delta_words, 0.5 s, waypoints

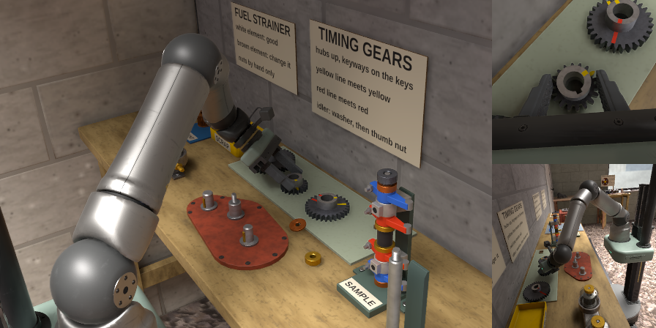R 54 674 1172, 70 67 -25, -34 0 -94, 53. Camera 701, -4 47 88, 100 8 0

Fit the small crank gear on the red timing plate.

R right 2 up 3 close 24
